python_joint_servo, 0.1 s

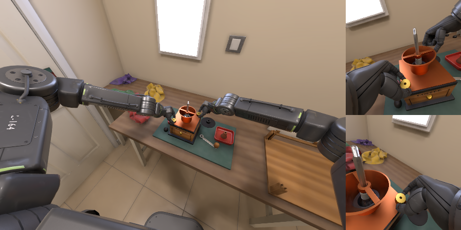R joints 89 35 -103 92 64 -39 77, 610 -50 127, -4 43 -90, 100 6 -2, 10, tips 11 24 104, 13 56 105, 6 36 55, -8 33 50, -18 33 45. L joints 107 42 -126 111 51 -31 100, 539 84 129, -4 -42 -91, -100 7 1, 9, tips 13 -24 104, 13 -55 106, 6 -37 54, -8 -33 50, -18 -33 45. Torso joints 701. Base. Camera 135 15 574, 70 13 -70, 18 -98 0
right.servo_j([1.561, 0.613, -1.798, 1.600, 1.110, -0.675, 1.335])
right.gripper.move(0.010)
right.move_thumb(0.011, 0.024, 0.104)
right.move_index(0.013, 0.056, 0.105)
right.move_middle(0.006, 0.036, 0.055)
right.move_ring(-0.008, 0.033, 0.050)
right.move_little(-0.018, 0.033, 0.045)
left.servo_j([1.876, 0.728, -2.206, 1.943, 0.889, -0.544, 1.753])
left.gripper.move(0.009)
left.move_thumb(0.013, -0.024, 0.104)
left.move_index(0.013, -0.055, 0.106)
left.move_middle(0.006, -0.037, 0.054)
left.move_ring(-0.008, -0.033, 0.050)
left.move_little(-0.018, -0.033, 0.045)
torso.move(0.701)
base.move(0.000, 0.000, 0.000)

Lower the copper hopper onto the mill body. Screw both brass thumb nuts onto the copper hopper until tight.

right.servo_j([1.537, 0.583, -1.769, 1.686, 0.815, -0.903, 1.807])
right.gripper.move(0.000)
right.move_thumb(0.013, 0.035, 0.101)
right.move_index(0.014, 0.044, 0.102)
right.move_middle(0.006, 0.036, 0.053)
right.move_ring(-0.008, 0.033, 0.049)
right.move_little(-0.017, 0.033, 0.044)
left.servo_j([1.926, 0.704, -2.299, 1.830, 1.407, -0.287, 1.078])
left.gripper.move(0.000)
left.move_thumb(0.014, -0.035, 0.101)
left.move_index(0.015, -0.041, 0.102)
left.move_middle(0.006, -0.037, 0.053)
left.move_ring(-0.008, -0.034, 0.048)
left.move_little(-0.017, -0.034, 0.044)
